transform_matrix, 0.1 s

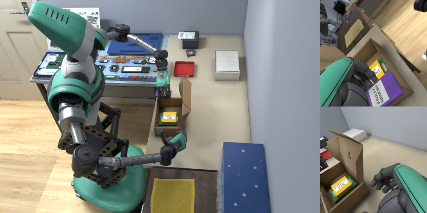R 450 -228 962, -35 69 -64, 90 45 -2, 52, tips 15 13 124, 21 80 125, 4 81 125, -12 81 122, -27 83 109. L 406 118 915, 14 -4 -99, 12 99 -2, 45, tips 15 -11 125, 22 -70 126, 4 -70 125, -13 -66 121, -28 -88 110. Base. Camera 505 -1159 2170, -7 68 -73, 100 1 -9
right matrix: -0.272 0.895 -0.352 0.450 0.576 0.445 0.686 -0.228 0.771 -0.016 -0.636 0.962; gripper: 0.052; thumb: 0.015 0.013 0.124; index: 0.021 0.080 0.125; middle: 0.004 0.081 0.125; ring: -0.012 0.081 0.122; little: -0.027 0.083 0.109
left matrix: -0.983 0.123 0.136 0.406 0.119 0.992 -0.039 0.118 -0.140 -0.022 -0.990 0.915; gripper: 0.045; thumb: 0.015 -0.011 0.125; index: 0.022 -0.070 0.126; middle: 0.004 -0.070 0.125; ring: -0.013 -0.066 0.121; little: -0.028 -0.088 0.110
base: 0.000 0.000 0.000

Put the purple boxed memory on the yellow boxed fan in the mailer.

right matrix: -0.272 0.895 -0.353 0.451 0.575 0.445 0.686 -0.228 0.772 -0.016 -0.636 0.962; middle: 0.004 0.080 0.125
left matrix: -0.985 0.114 0.129 0.410 0.109 0.993 -0.039 0.065 -0.133 -0.024 -0.991 0.914; gripper: 0.030; thumb: 0.015 -0.027 0.123; index: 0.021 -0.060 0.124; middle: 0.004 -0.067 0.124; ring: -0.013 -0.065 0.121; little: -0.028 -0.089 0.110
